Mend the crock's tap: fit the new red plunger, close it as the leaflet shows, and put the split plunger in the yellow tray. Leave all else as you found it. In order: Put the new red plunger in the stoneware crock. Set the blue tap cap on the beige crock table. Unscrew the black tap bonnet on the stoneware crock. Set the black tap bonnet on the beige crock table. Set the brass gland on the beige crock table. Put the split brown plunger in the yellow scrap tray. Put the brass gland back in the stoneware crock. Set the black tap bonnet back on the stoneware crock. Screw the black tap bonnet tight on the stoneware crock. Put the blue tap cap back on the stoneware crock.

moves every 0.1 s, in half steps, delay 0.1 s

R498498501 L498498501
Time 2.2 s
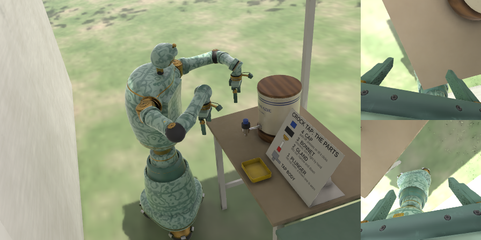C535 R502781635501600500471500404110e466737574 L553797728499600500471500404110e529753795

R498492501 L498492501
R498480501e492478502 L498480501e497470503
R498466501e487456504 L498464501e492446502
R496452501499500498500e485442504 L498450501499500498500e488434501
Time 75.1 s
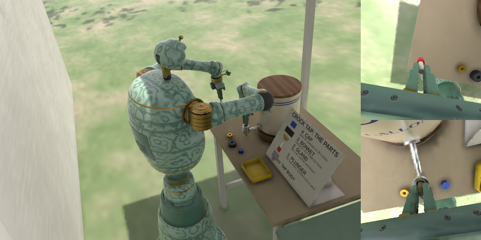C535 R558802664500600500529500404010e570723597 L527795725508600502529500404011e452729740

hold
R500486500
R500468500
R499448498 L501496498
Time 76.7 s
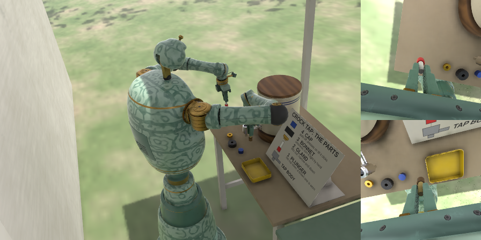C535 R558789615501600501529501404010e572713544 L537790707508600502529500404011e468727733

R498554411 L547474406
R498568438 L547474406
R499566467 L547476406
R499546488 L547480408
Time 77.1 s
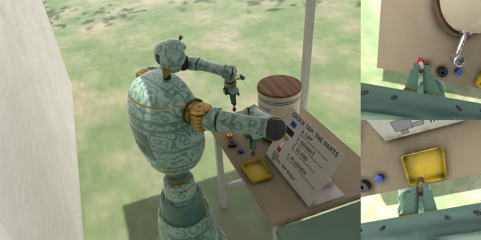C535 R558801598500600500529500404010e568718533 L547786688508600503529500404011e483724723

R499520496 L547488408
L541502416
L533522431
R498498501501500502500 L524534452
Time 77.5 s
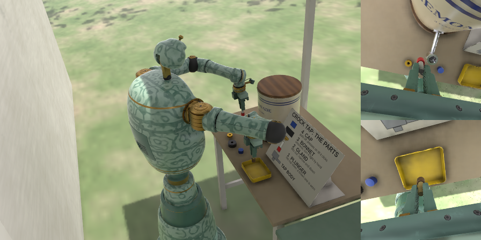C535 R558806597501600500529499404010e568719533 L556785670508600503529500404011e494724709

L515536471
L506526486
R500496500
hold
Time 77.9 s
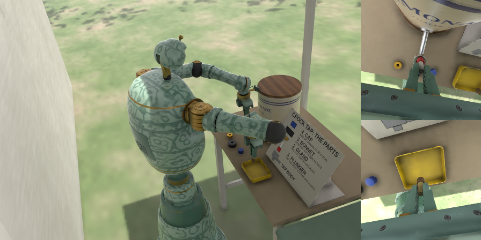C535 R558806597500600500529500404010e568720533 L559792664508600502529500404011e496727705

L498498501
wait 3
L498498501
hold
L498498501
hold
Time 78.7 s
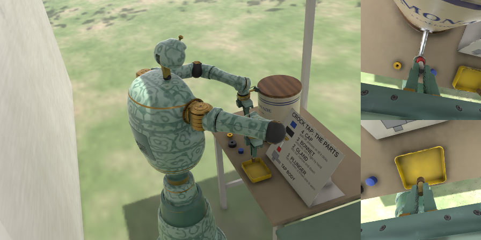C535 R558806597500600500529500404010e568720533 L559792664508600502529500404011e496728705

L498496501
hold
L494498500
L489498497
L486498495
L489500497
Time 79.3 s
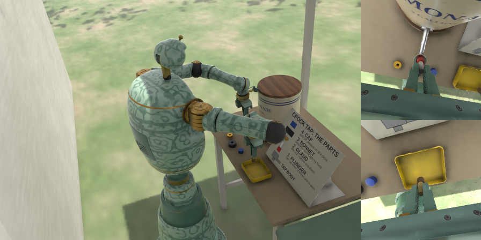C535 R558806597500600500529500404010e568720533 L557792664509600502529500404011e495727706

L493504498
L498506499
L499508498
L498508499
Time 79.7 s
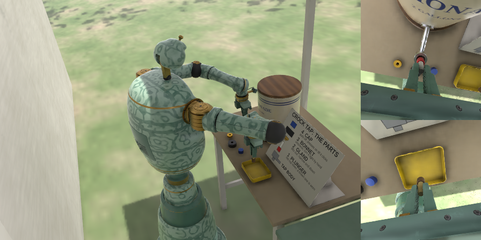C535 R558806597500600500529500404010e568720533 L556794663508600502529500404011e495728706

L498508501
L500508500
L500508500
L500508500
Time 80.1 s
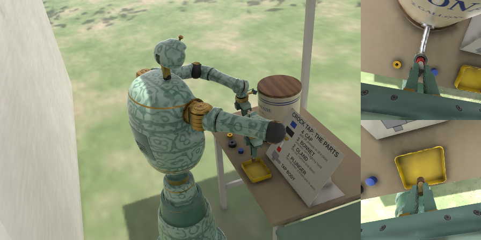C535 R558806597500600500529500404010e568720533 L556796663508600502529500404011e495729706

L498508501
L498508499
L498508499
L500508500
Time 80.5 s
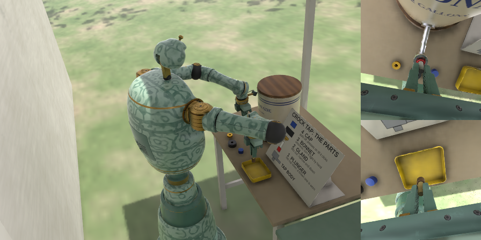C535 R558806597500600500529500404010e568719533 L556798663509600503529500404011e495731706

L500510500
L498508501
L498508499
L498508501
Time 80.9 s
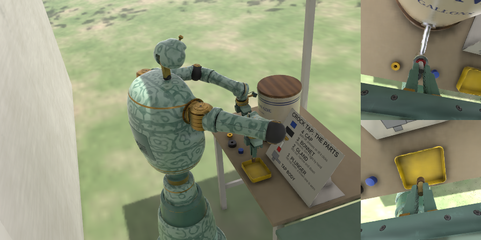C535 R558806597500600500529500404010e568720533 L556800663509600502529500404011e494732705

L498508501
L498506501
L500504500
L499504498
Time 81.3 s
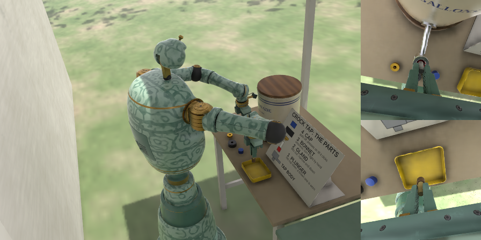C535 R558806597500600500529500404010e568719533 L556802663508600502529500404011e494734705

L498506499
L498508501
L498510501
L500498500
hold
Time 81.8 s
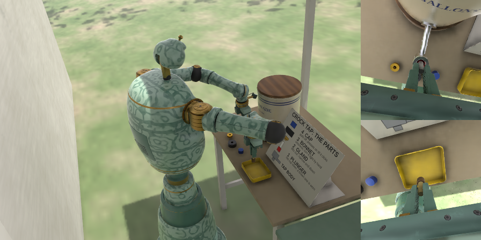C535 R558806597500600500529500404010e568720533 L556802663509600503529500404011e494734705

hold
hold
hold
hold
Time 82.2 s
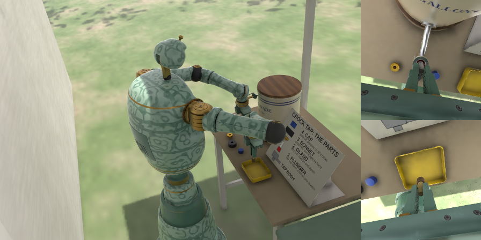C535 R558806597500600500529500404010e568720533 L556802663509600503529500404011e494734705

L498498501500500500539
hold
hold
hold
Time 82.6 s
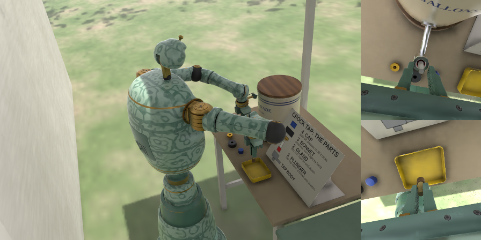C535 R558806597500600500529500404010e568720533 L556802663509600503529500404050e494734705

L499490498
L498460499
L491432505499500502500
L463434523497500505500
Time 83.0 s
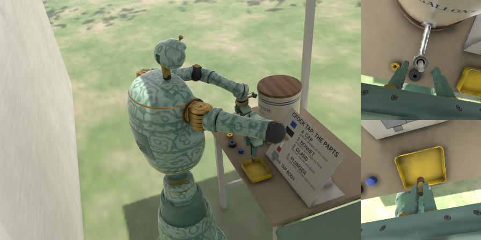C535 R558806597500600500529500404010e568719533 L556797663509600503529500404050e494729707

L435456543498500507500
L416494556498500509500
L412526557496500509500
L427564545496500509500
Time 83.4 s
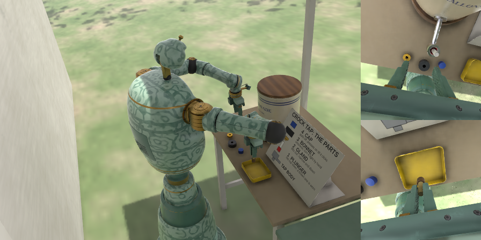C535 R558806598500600500529500404010e568720533 L543791672504600501529500404050e484727721

L448588531
L471602516499500504500
L489596505
L496580499501500502500
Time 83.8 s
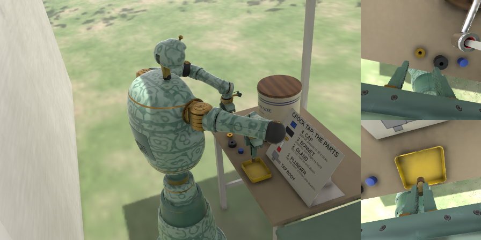C535 R558806597500600500529500404010e568720533 L534810678500600499529499404050e478739722

L499558498
L500530500
hold
hold
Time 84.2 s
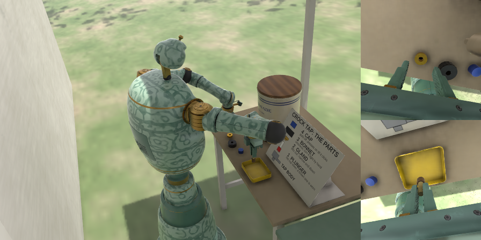C535 R558806597500600500529500404010e568719533 L534820678500600500529500404050e478743720

hold
L498526499
L498552499
L498558499
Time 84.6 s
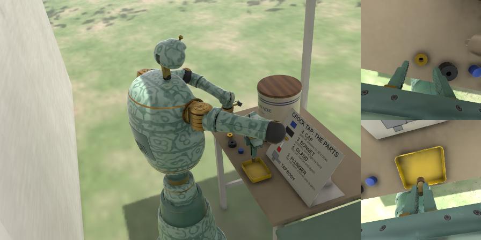C535 R558806597500600500529500404010e568720533 L533824678500600500529500404050e478747719

L498544499
L498524499
hold
L500498500
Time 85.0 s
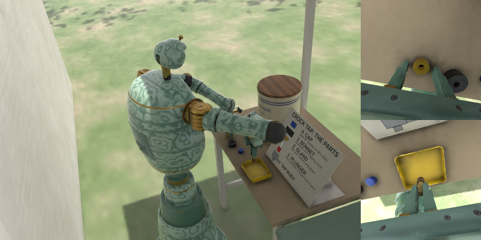C535 R558806597500600500529500404010e568719533 L533832678500600500529500404050e478750717

hold
L500498500500500500470
hold
hold
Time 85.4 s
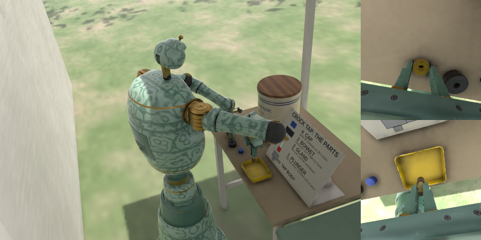C535 R558806597500600500529500404010e568719533 L534832678500600500529500404032e477750717

hold
L498494501
L498474499
L498450499
L500426500
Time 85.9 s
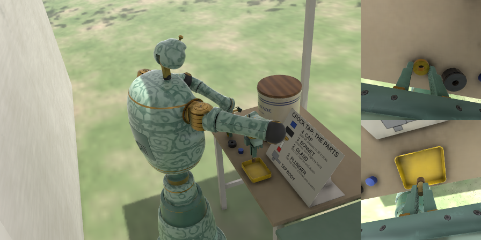C535 R558806597500600500529500404010e568720533 L533827678500600500529500404032e477748718

L500412500
L500400500
L499396498
L503394495
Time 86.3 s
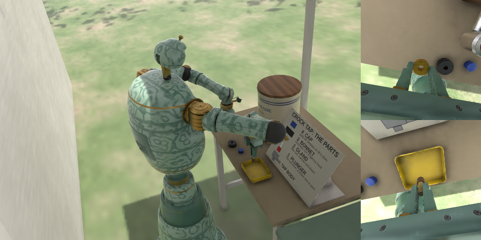C535 R558806597500600500529500404010e568720533 L533809678501600500529499404032e478737723

L512396491
L533410478
L554428464
L572456453
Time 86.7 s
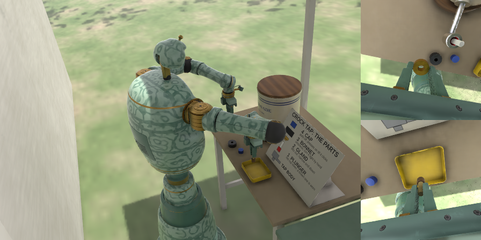C535 R558806598500600500529500404010e568720533 L540791674500600500529500404032e485725720

L580480451
L571498456
L556508464
L532520479
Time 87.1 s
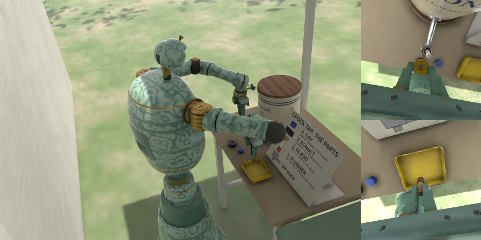C535 R558806597500600500529500404010e568720533 L554789665499600500529500404032e496725706

L514524490
L502516499
hold
L498500501
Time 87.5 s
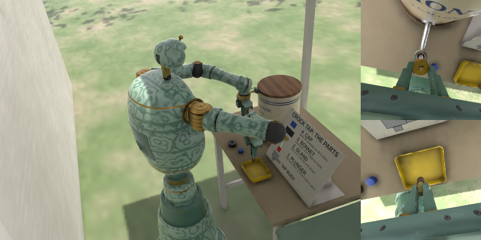C535 R558806598500600500529500404010e568720533 L556793664500600500529500404032e496727704

hold
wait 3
L500498500
L500502500
L498506501
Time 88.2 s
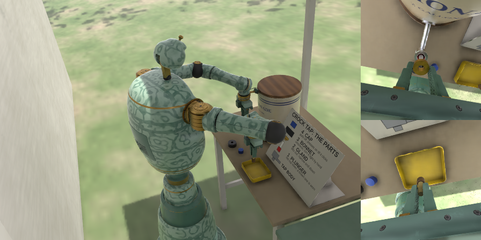C535 R558806597500600500529500404010e568720533 L556794663500600500529500404032e496728704

L498508501
L498508501
L500508500
L499508498
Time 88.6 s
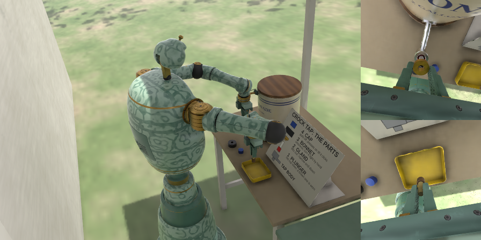C535 R558806597500600500529500404010e568720533 L556796664500600500529500404032e496729704

L499508498
L498508501
L498508501
L498508501
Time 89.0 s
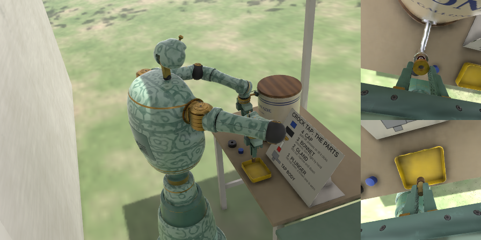C535 R558806597500600500529500404010e568720533 L556798663500600500529500404032e496730703

L500508500
L500508500
L500508500
L498508501
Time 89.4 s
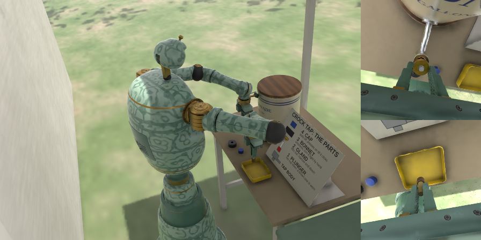C535 R558806597500600500529500404010e568720533 L556800663500600500529500404032e496732703

L498508499
L498510499
L500510500
L500508500
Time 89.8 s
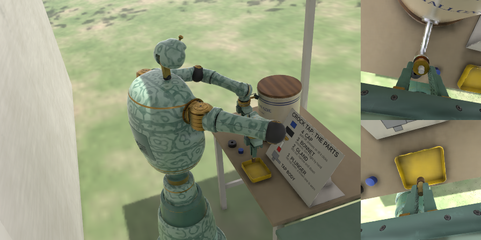C535 R558806597500600500529500404010e568720533 L556803663500600500529500404032e496733702

L498506501
L498504501
L498502501
L500502500
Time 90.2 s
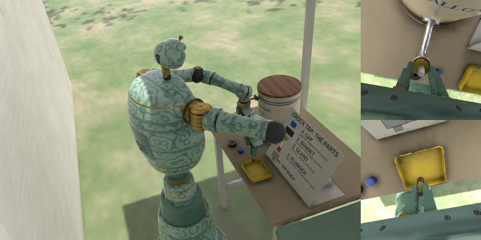C535 R558806597500600500529500404010e568719533 L556804663500600500529500404032e496734702

L500504500
L499504498
L498504499
hold
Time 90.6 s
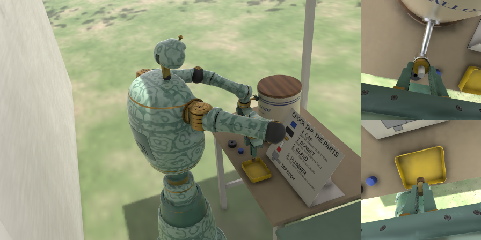C535 R558806597500600500529500404010e568719533 L556805664500600500529500404032e496735702

L500498500
hold
hold
L498498499
hold
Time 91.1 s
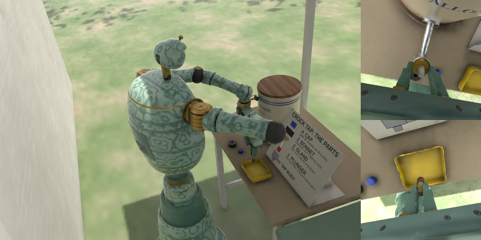C535 R558806597500600500529500404010e568720533 L556805664500600500529500404032e496735702

hold
L498498501500500500534
L498498499
hold
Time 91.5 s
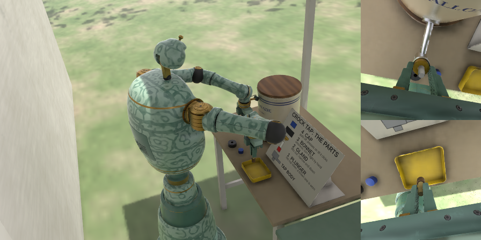C535 R558806597500600500529500404010e568720533 L556805663500600500529500404056e496735702

hold
L500494500
L500470500
L498438499
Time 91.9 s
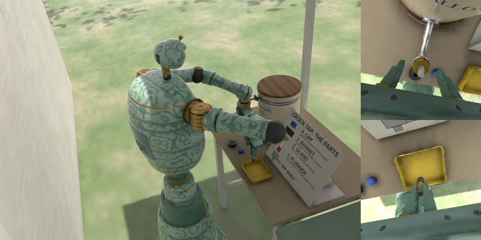C535 R558806597500600500529500404010e568720533 L556803663500600500529500404066e496733702

L478422494
L451430487
L426468479501500502500
L410516475
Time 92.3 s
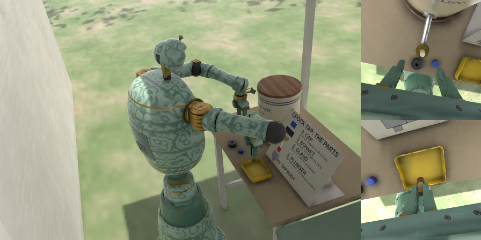C535 R558806597500600500529500404010e568719533 L548791661501600500529500404066e494725709

L421562476
L443590482
L468602490
L487600497
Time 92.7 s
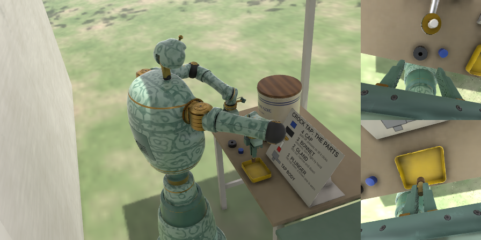C535 R558806597500600500529500404010e568720533 L535807657500600500529500404066e490735711

L496586499
L498566501
L500538500
L500514500
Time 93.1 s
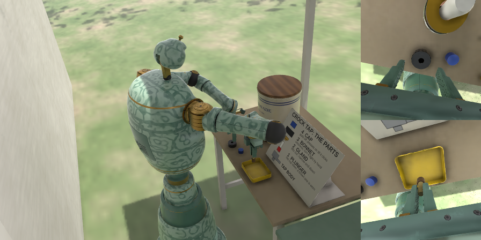C535 R558806597500600500529500404010e568720533 L535822657499600500529500404066e488744708

hold
hold
L498524499
L498550499
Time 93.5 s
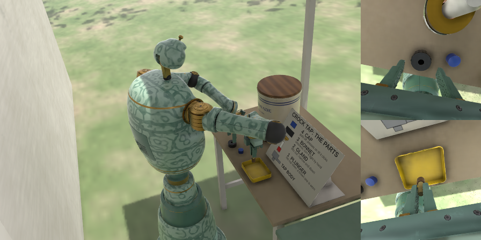C535 R558806597500600500529500404010e568719533 L535824657500600500529500404066e488745708

L496556499
L498542501
L498524501
hold
